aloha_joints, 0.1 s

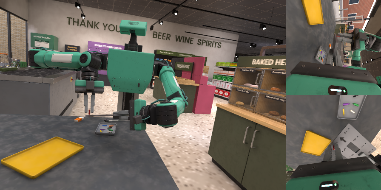R joints 87 37 -85 99 -106 78 -134, 664 -129 134, 32 12 -94, -31 95 1, 12. L joints 64 7 -42 44 -64 98 -9, 692 -12 133, -46 -85 -25, -32 -11 94, 6. Torso joints 566. Camera 1326 50 343, -98 5 -18, 3 99 11
[1.110, 0.129, -0.730, 0.760, -1.117, 1.714, -0.151, 0.05, 1.523, 0.638, -1.489, 1.732, -1.846, 1.368, -2.347, 0.11, 0.566]

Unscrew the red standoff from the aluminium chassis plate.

[1.108, 0.127, -0.719, 0.760, -1.120, 1.719, -0.148, 0.00, 1.492, 0.632, -1.441, 1.726, -1.857, 1.404, -1.859, 0.19, 0.565]
